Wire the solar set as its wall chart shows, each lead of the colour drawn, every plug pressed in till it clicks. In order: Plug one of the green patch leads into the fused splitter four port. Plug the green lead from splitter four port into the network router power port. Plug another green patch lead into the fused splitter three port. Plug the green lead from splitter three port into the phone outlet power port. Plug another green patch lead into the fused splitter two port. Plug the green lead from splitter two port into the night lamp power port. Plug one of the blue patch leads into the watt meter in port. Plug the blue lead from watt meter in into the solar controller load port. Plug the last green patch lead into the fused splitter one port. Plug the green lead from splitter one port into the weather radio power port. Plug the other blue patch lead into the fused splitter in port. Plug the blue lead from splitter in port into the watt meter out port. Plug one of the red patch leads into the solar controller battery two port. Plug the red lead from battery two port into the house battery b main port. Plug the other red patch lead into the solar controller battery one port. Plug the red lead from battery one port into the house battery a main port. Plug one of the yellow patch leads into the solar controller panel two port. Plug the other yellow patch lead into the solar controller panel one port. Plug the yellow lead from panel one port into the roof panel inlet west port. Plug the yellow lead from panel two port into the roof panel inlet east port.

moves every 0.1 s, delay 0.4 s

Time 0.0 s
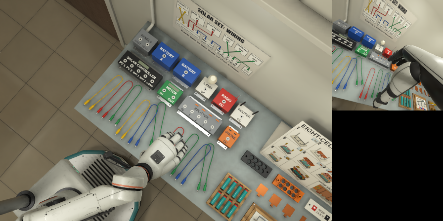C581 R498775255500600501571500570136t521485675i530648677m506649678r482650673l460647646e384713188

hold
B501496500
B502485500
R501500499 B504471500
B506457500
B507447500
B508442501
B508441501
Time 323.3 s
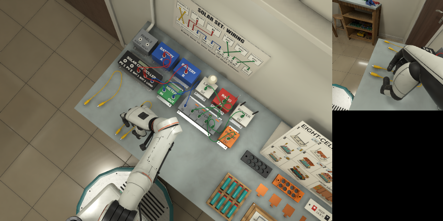C581 R466840282472593475433500574010t524544655i525589657m509561605r486557594l469556584e471722202

R476506477500499500500
R480510481
R486513486500499500500
R493514492500499501500
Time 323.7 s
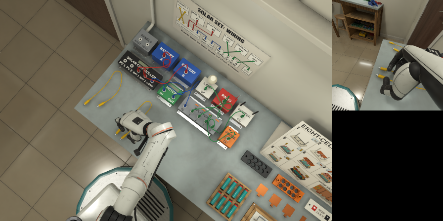C581 R459841276473593475432500574010t524544655i525589657m509561605r486557594l469556584e468720198

R498513497
R504508503
R508503506
R510500508
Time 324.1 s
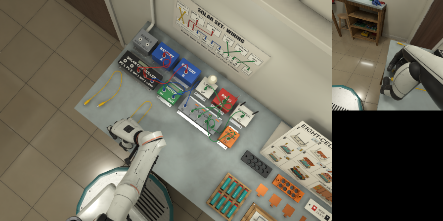C581 R450846268473593475431500573010t524544655i525589657m509561605r486557594l469556584e465718194

R511499508
R511500508
R510500509
R510500508
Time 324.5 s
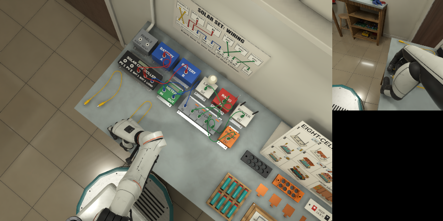C581 R451850269473593474431500572010t524544655i525589657m509561605r486557594l469556584e467720198

R510500508
R506501504
R502502501
Ri500499500
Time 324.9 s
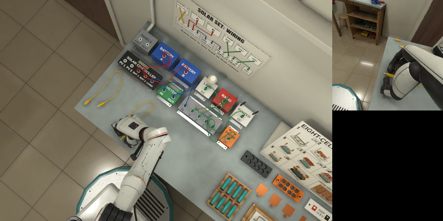C581 R455850273473593474431500572010t524544655i525589657m509561605r486557594l469556584e469721201

R500501499
hold
Ri499500500
Rt500503500i500497500
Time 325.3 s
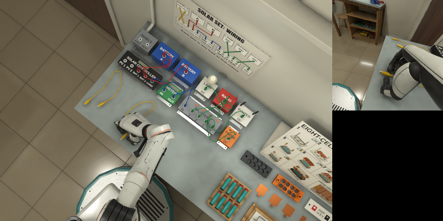C581 R458850275472593474431500572010t524544655i525589657m509561605r486557594l469556584e470723203

Rt500505500i500495500
hold
Rt500503500i501495500
Rt499502500i500495500
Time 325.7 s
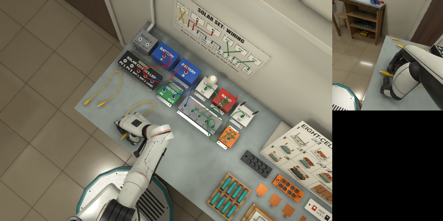C581 R458850275473593475431499572009t525544655i525589657m509561605r486557594l469556584e470723203

Rt499502500i500495500
Rt499503500i500495500
Rt500503500i501495500
Rt500500499i500499499
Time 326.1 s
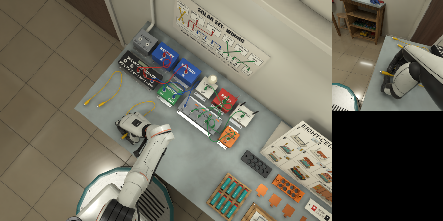C581 R458850276473593474431500572002t525549655i525583657m509561605r486557594l469556584e470723203

Rt500504498i501495497m500500497r500501497l501500498
Rt501508496i502492495m500499495r500500496l501501496
Rm500500495r500500496
Rt501509496i501492496m500500495r500500496l501501496
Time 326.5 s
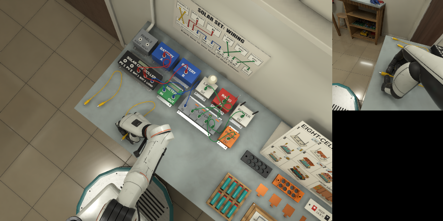C581 R458850276473593474431500572000t525551655i526578657m509561605r486557594l469556584e470723203

Rt500505498i500496498m500500495r500500496l501501497
Rt500503499i500498499m500500496r500501496l501501497
Rm500500496r500501496l500501497
R500499499m500500496r500501496l500501497
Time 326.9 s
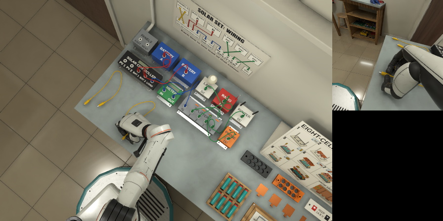C581 R458851275473593474431500572000t525552654i527577656m509561600r486557590l470557581e470723203

R499493498502500498500m500501496r499501496l500501497
R499485497505500496500t500504499i500496499m500501497r499501497l500501497
R498477497509501492500t501505498i501495498m500502498r499502498
R498474497512502489500m500502498r500502498l500500499
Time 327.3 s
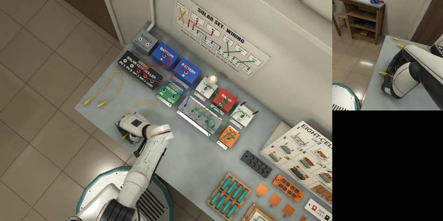C581 R458851275473593474431500572000t525552654i526578656m509561594r486558585l470558576e470723203

R497473499513502488500t501506498i501494497
R498476503513502488500t501507497i501493496r500501499
R500478510514501488500t501508497
R501480516514501488500t501509496i502491495
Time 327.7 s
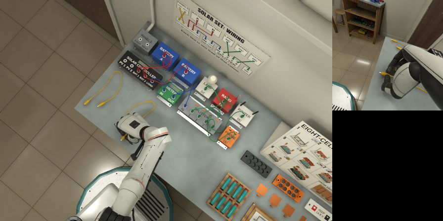C581 R458846275479596481431499573000t525552654i526578656m510563590r486559581l469560573e466719196

R503483521513502487500t501508496i502492496
R504485526513503487500t501509496
R504487530513503487500t501510495i502491495
R504489533512504486500
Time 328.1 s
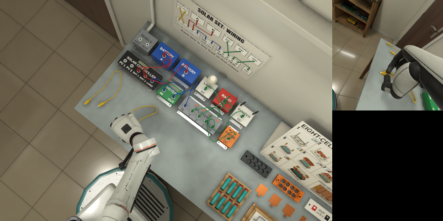C581 R458835278496600502433496574000t525552654i526577656m510564589r486561580l469559572e457713178

R505490535512505486500t501511495i501490495
R505491537512505486500
R505491538511505486500
R505492538510506486500
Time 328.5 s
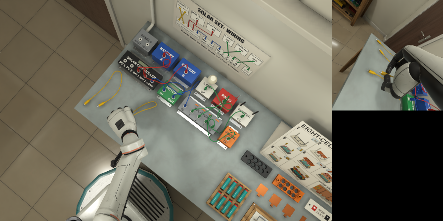C581 R461829290516597520435495576000t525553654i527577656m510564589r486561580l469559572e454713172

R505491539509506486500
R504491538508507486500
R503490538508507486500
R502491538507508486500
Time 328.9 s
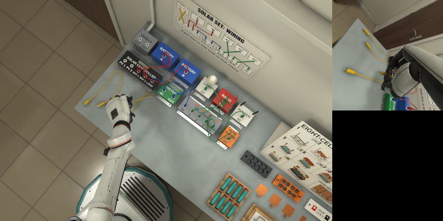C581 R464825307537587532441496580000t525553654i527577656m510564589r486561580l469559572e454713176

R503493539507508487500
R503496538507508487500
R503498539507509486500
R502500538507509486500
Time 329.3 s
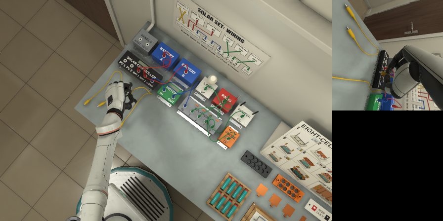C581 R468823324557574535449498586000t525553654i527577656m510564589r486561580l469559572e453715189

R501503538506509486500
R498507536505509487500
R493515531504508487500
R490521524503506488500
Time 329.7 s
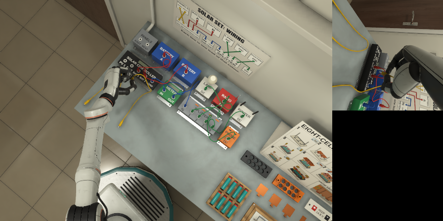C581 R470820340574559532461499592000t525553654i527577656m510564589r486561580l469559572e448722205

R489521515502503492500
R490517509501501495500
R495509504
Rt501507497i501493497
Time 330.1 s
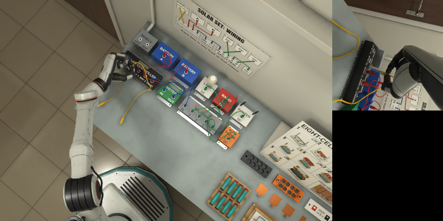C581 R470823355588542523475499597000t525553654i527577656m510564589r486561580l469559572e441735224

R500500499t501506497i501494497
Rt500504498i500496498
hold
hold
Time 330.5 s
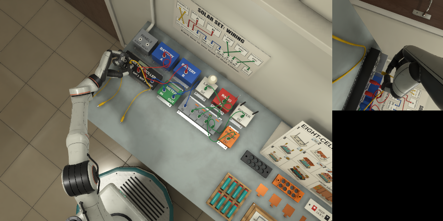C581 R467829360592535520479500598000t525553654i527577656m510564589r486561580l469559572e437744232

R501503499502500500500
R501507499504500499500
R500508499503500499500t501506498i501495498
R500506499
